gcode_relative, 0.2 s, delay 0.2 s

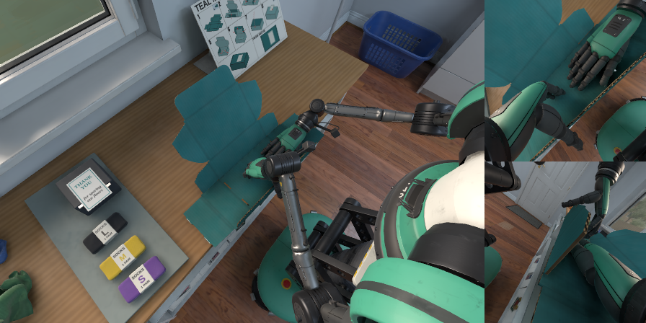R 391 -120 731, 3 38 -92, 6 92 38, 30, tips 56 104 74, 27 144 97, 4 154 102, -18 146 97, -40 123 85. L 365 20 814, -30 7 -95, -92 24 30, 96, tips 16 14 123, 21 -102 125, 3 -109 123, -13 -107 122, -28 -105 102. Base. Camera 248 317 1545, 27 -37 -89, -77 -64 3

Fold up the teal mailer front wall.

T1 G91 G1 X-2.9 Y-24.9 Z24.5 A-1.8 B0.2 C-3.8 S16.8
T1 M100 (index) 0.0 -0.6 0.6
T2 G91 G1 X0.1 Y-0.3 Z-1.2 A0.0 B0.0 C0.0 S87.3
T2 M100 (thumb) -1.1 -0.8 -0.7
T2 M100 (middle) 0.2 1.0 1.2
